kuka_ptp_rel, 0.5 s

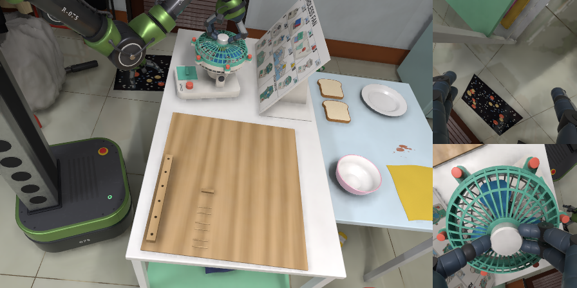R joints -20 32 92 -32 -103 -134, 626 -71 990, -6 4 -100, -77 63 7, 31, tips 0 -24 128, 12 24 131, -12 25 131. L joints 14 0 63 0 -80 1, 420 307 554, 37 11 -92, -89 -25 -39, 126, tips 0 75 145, 12 -74 147, -12 -74 147. Torso joints 611. Base. Camera 258 -885 1578, 28 55 -79, 94 -32 11

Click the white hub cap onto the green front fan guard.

R: PTP_REL {A1 0.05, A2 0.10, A3 -0.28, A4 0.06, A5 0.13, A6 0.04}
R: GRIP(40.1)
R: SET_thumb({thumb_x 0.0, thumb_y -14.1, thumb_z 4.7})
R: SET_index({index_x 0.0, index_y 13.3, index_z 4.3})
R: SET_middle({middle_x 0.0, middle_y 14.4, middle_z 4.3})
L: PTP_REL {A1 -0.04, A2 0.15, A3 -0.24, A4 -0.01, A5 0.04, A6 0.05}
